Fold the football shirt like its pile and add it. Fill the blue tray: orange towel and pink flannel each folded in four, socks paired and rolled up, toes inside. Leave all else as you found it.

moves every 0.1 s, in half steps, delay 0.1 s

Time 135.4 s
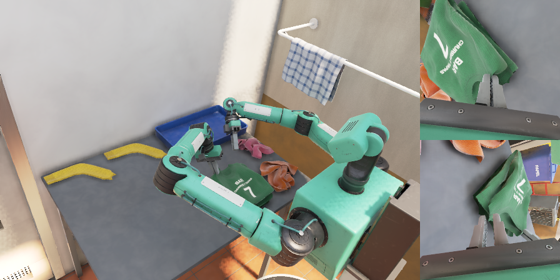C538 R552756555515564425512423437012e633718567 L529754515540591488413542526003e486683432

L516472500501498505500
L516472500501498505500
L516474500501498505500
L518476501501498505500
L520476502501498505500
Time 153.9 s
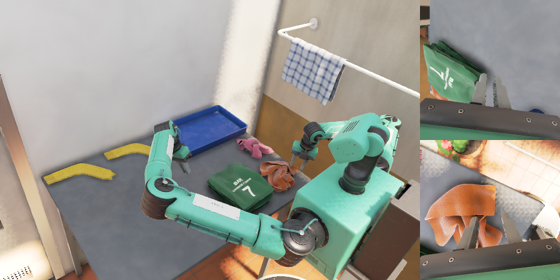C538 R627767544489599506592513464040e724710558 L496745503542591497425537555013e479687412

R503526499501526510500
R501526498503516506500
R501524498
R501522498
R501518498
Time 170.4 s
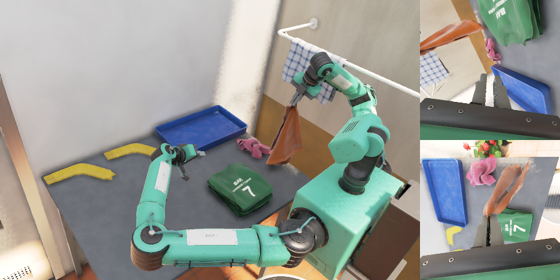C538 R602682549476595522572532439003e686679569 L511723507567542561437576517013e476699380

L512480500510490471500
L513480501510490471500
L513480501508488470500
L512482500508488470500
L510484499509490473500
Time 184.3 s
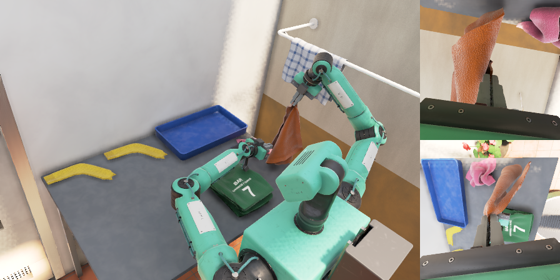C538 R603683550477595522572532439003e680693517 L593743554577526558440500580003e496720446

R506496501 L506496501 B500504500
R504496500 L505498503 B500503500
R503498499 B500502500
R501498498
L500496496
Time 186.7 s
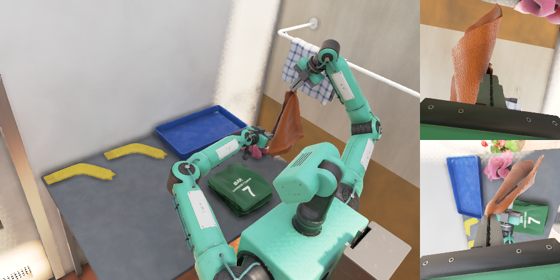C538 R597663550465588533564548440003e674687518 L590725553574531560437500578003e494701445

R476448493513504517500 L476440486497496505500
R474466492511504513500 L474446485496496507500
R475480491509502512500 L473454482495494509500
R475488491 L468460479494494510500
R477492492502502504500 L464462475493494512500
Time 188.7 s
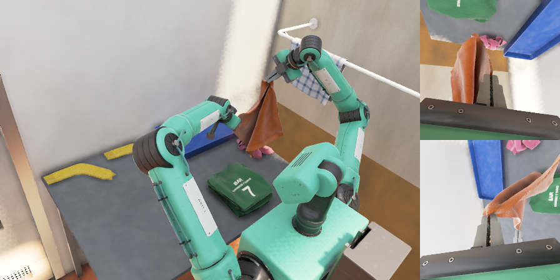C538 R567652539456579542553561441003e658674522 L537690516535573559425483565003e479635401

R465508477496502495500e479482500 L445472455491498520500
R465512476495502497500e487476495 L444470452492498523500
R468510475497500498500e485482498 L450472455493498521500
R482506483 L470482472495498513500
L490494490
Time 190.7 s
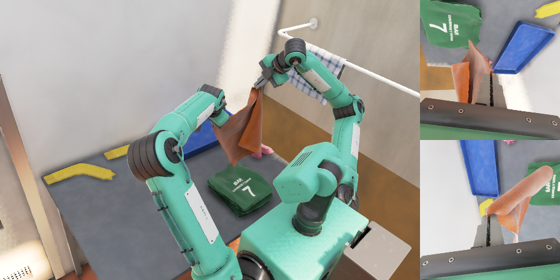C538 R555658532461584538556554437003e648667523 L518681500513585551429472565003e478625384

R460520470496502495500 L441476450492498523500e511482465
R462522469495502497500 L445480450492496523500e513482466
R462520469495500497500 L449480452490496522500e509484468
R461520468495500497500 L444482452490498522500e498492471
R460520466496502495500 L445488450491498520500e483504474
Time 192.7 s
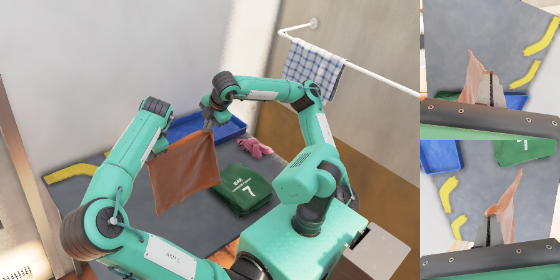C538 R509683488481596521563528427003e599654516 L462683447483596522437473572003e454639344

R484510475498500496500 L483510477
R495504488 L495504488497500501500
R502500497 L501500494
hold
hold
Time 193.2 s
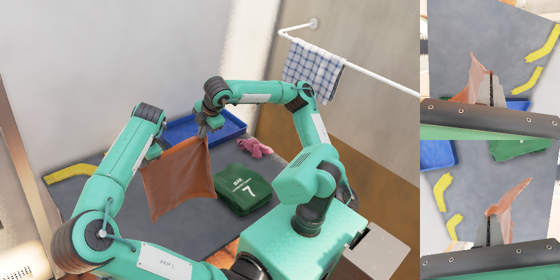C538 R506685485483596520563526427003e596654515 L460685444483597520436474573003e452642342

hold
hold
hold
hold
hold
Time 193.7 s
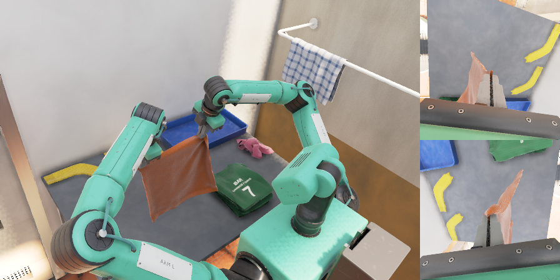C538 R506685485483596520563526427003e596654515 L460685444483597520436474573003e452642342

hold
hold
hold
hold
hold
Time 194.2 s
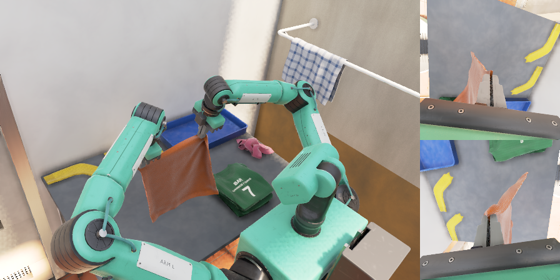C538 R506685485483596520563526427003e596654515 L460685444483597520436474573003e452642342

hold
hold
hold
hold
hold
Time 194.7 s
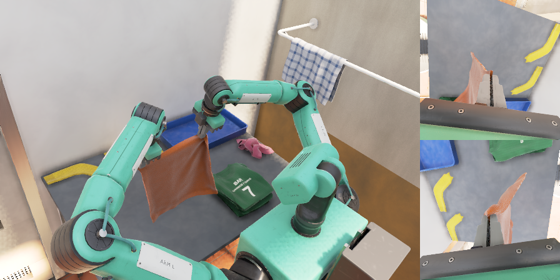C538 R506685485483596520563526427003e596654515 L460685444483597520436474573003e452642342

hold
hold
hold
hold
hold
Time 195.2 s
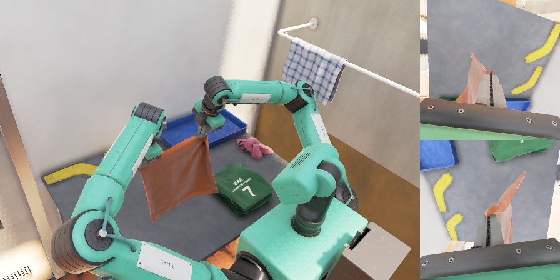C538 R506685485483596520563526427003e596654515 L460685444483597520436474573003e452642342

hold
hold
hold
hold
hold
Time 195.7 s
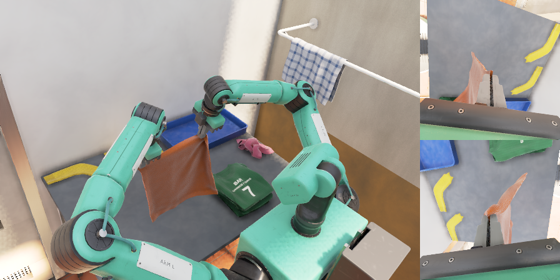C538 R506685485483596520563526427003e596654515 L460685444483597520436474573003e452642342

hold
hold
hold
hold
hold
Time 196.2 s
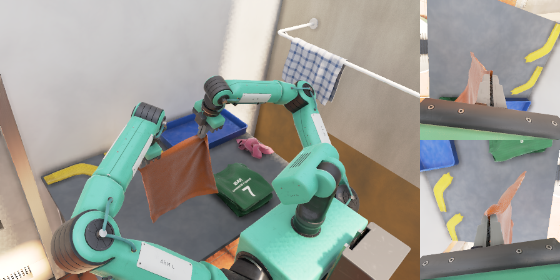C538 R506685485483596520563526427003e596654515 L460685444483597520436474573003e452642342

hold
hold
R505502499494500503500 L503502499497500501500
R504506498489498507500 L504506498496500500500
R505512499484496512500 L506510497494500499500
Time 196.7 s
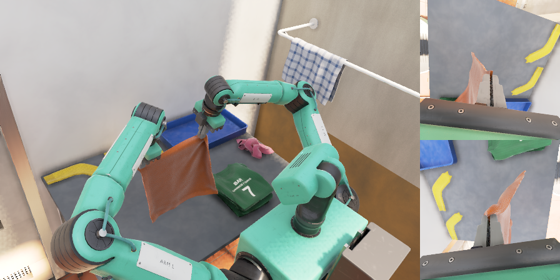C538 R506685485480597516563525427003e597656517 L460686444484597518436475573003e452642343

R505516496479496513500 L506512497494500499500
R506518494478496515500 L505514496492500498500
R506516494478496515500 L505514496492500498500
R506516494478496515500 L506514494492500498500
R504516493478496515500 L506516494492500498500
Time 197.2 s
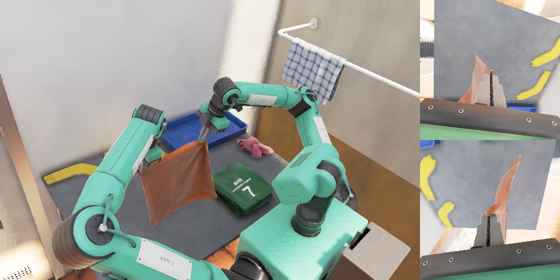C538 R507690484468595498563520425003e603664523 L461689444485598513436481574003e452642345

R503516495478498515500 L505516496493500496500
R503516495478498515500 L505514496493500496500
R504518493478496515500 L505514496493500496500
R506516494478496515500 L505514496492500498500
R505516496478496515500 L506514494492500498500
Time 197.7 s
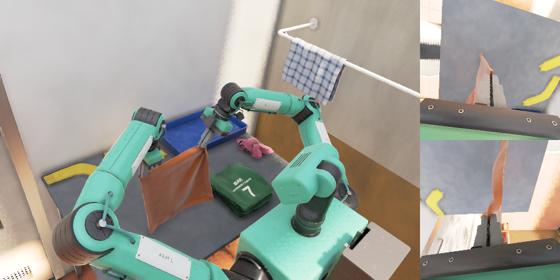C538 R507695482455587478562513423003e611677529 L461694443488599506435488575003e451643347

R504516493478496515500 L506514494493500496500
R503516495478496515500 L505514496493500496500e500498512
R503516495478496515500 L503514495492500498500
R504518493478496515500e526546508 L505514496492498498500
R504516493478496515500 L505514496493498496500
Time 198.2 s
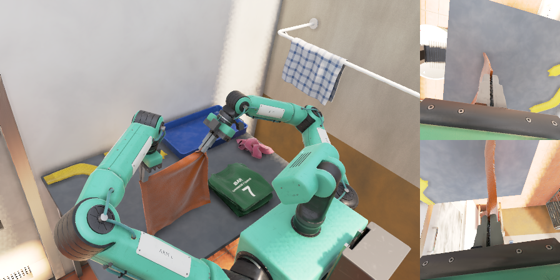C538 R508699481445573459564505423003e619690533 L462698442491600499435495575003e451643350

R503514495479496513500 L505512496495500497500
R503512495482496511500 L503512495495500497500
R503510495488498509500 L503510495
R500506496492498507500 L502506497497500498500
R502502497494498503500
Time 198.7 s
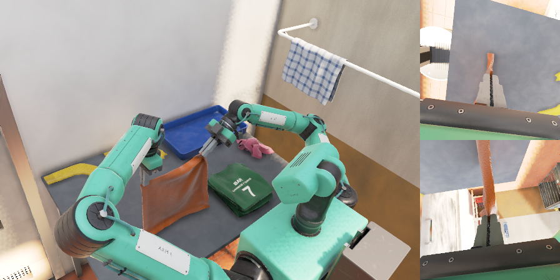C538 R508703480439559447565501424003e625701534 L463702441493600495434500575003e450644352

R501500498497500501500
L504498498
hold
hold
L501498498
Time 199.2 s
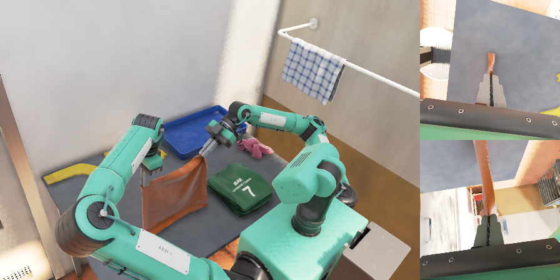C538 R508703480438557446566500425003e626703534 L463702441494600494434501575003e450644352

hold
hold
hold
hold
L503498499
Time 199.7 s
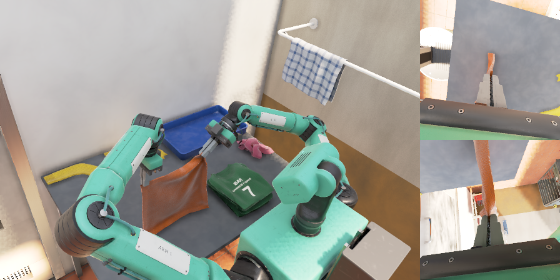C538 R508703480438557446566500424003e626703534 L463702441494600494434501575003e450644352

L504500500
hold
hold
L501498498
hold
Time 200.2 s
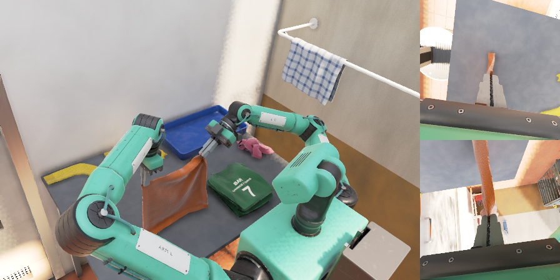C538 R508703480438557446566500425003e626703534 L463702441494600494434501575003e450644353

hold
hold
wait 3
R497498480 L496498479
R494498462 L487498458
R487498446 L479498440504500498500
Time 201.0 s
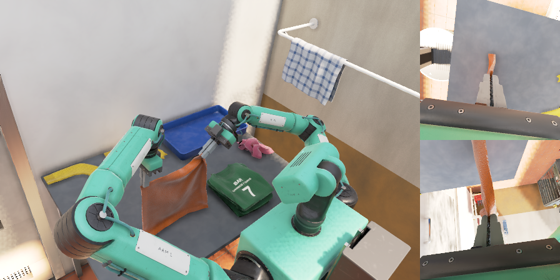C538 R508704478438557446566500424003e625702534 L462702439494600494434501575003e449644351

R480500438 L474498432e488526429
R478500441 L470498435502500497500e492526433
R480500450 L470498444502500497500
R480500459 L474498453
R480500466e468484496 L476498461501500498500
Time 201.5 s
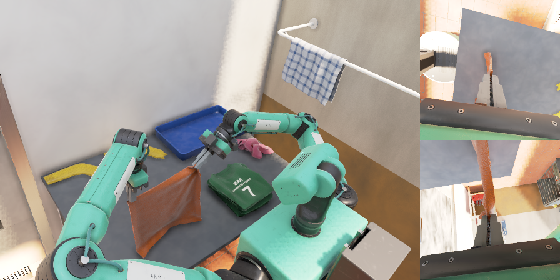C538 R502704463438557446566500425003e616699534 L454702423496600497434500575003e446652333

R483500474e472486496 L479498468502500497500
R489500480e477494496 L483498474502500497500
R492502486e483498497 L487498483501500498500
R495504493e485506498 L492500491501502498500
R494510503e491508500 L492506502
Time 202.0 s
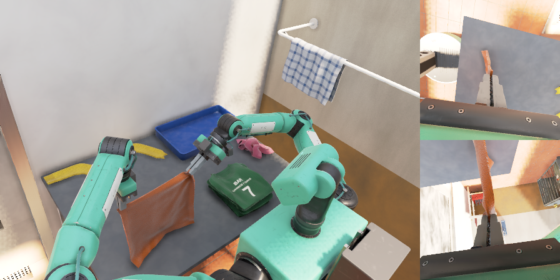C538 R497704457438557446566500425003e609696533 L449702416499600499434500575003e445658324

R490518513e497514501 L489516512
R483528525e493528501 L483528522
R479536529e493530501 L477536528
R478538531501500498500e493524501 L476538530
R479534529 L477536528e477522528
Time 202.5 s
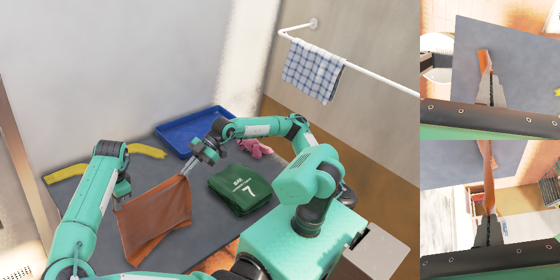C538 R492712463438557446566500425003e607701533 L444710421499600499435500576003e443660327

R480530528503500499500 L479530525
R479534525 L477532524
R481532526502500497500 L478530527
R480530528502500497500 L481530526
R479528529 L480528528
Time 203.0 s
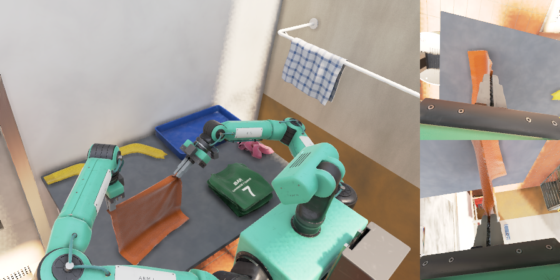C538 R486721470440559447566500425003e604706532 L437719429500600499435500576003e439664335

R479528529503500499500 L478528527
R480528528504500498500 L478528527
R480528528 L478528527e495504534
R477528528502500497500 L476528526e495504536
R479526529 L477526528e494508535
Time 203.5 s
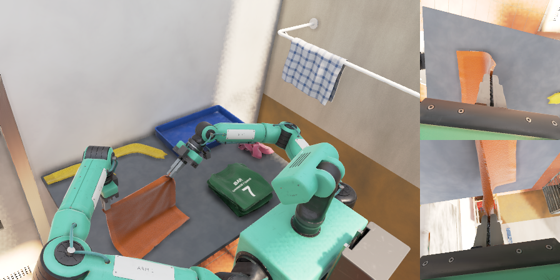C538 R479730478441561448566500425003e600711531 L430728437500600500435500576003e437666343

R479526529501500498500 L475528527e494510535
R479528529501500498500 L475528527e494510538
R476526530 L477526528e495512541
R476524530503500499500 L476524530e496512539
R476522530504500498500 L474522529e497512542
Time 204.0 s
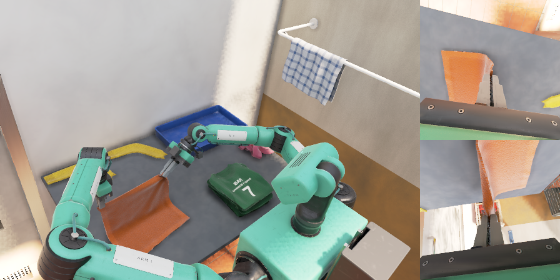C538 R471739487442563449566500425003e594716529 L422736446500600500435500576003e436669354

R476518530 L474518529
R477514528 L477514528
R480510528 L479510525
R485506522 L485506519
R491502516 L490502513
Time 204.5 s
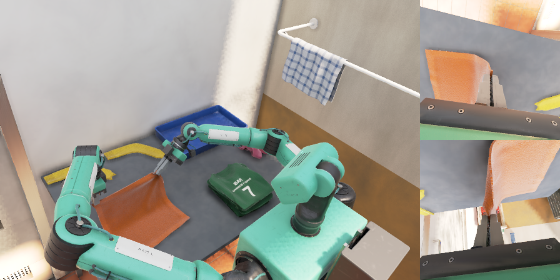C538 R464743494443564449566500425003e589717528 L416740453500600500435500576003e435671361

L496498507
R502498501
L501498498
hold
hold
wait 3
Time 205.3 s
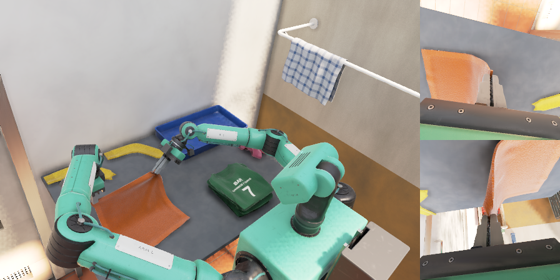C538 R463743496442564449566500425003e588718527 L415741454500600500435500576003e435672364

hold
R510498494503500502500 L509498492502498504500
R516500488506498506500 L518500485506496506500
R522502482508498507500 L528500479508496507500
R524504482509496508500 L533502475509496508500
R526506478511496509500 L534506473510496510500
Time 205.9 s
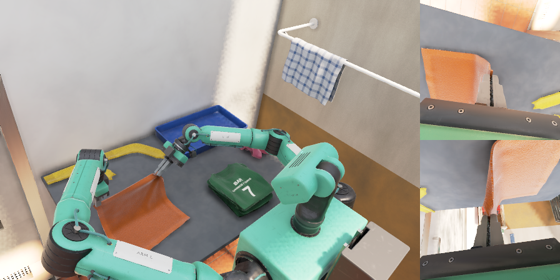C538 R467744493440564452567508426003e592718528 L420742450494600506433492574003e435671355

R526508478512496511500 L532508472510496510500e494518455
R526510478512496511500 L531508474511496509500
R525512480511496509500 L528510475511496509500
R525510480511496509500 L530510476512496511500
R525512480512498511500 L530512476511498513500
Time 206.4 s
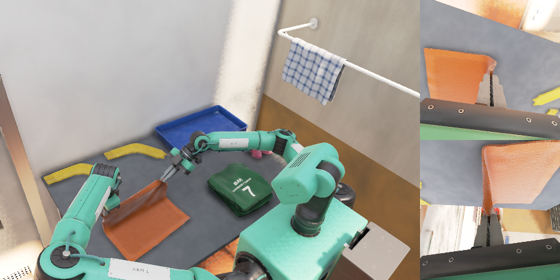C538 R473747487436563456568520430003e598719530 L427745444485598515432479570003e434674344

R526514478512498511500 L528514475511498513500e497522461
R524516479513498510500 L527516476514498512500e494538462
R524520479515500511500 L526518475514498512500
R524520479515500511500e519498504 L526520475513498514500
R525520480513498510500 L527520476513498514500
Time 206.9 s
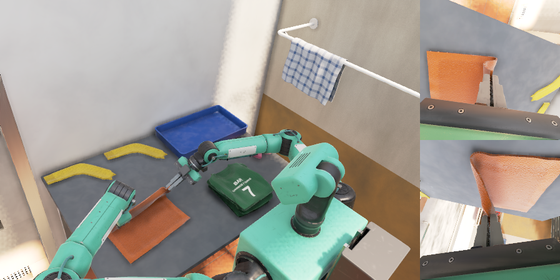C538 R479752481430561464566536434003e605720531 L433749437473593526434463565003e434680333

R525520480513498510500 L529522477513498514500
R523522481513500510500 L526522478512498511500
R523522481513500510500 L525522477512500511500
R523524481513500510500 L524524479511500513500e497540477
R523524481511500509500 L524524479513498514500
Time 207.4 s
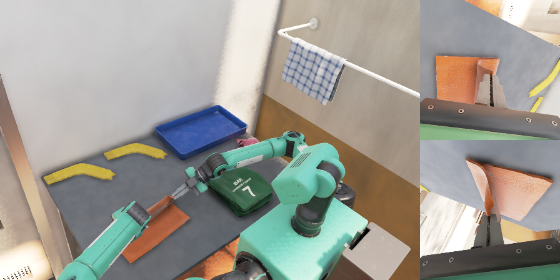C538 R485758476425559470563549439003e610723532 L440756431462585536439448559003e434686325

R522524482511500509500 L524524479512498511500
R522524482512502507500 L524526482512500511500
R522526482512502507500 L523526481511500513500
R522526482510502506500 L523528481511498513500
R522528482509500508500 L522528482509498512500e496538495
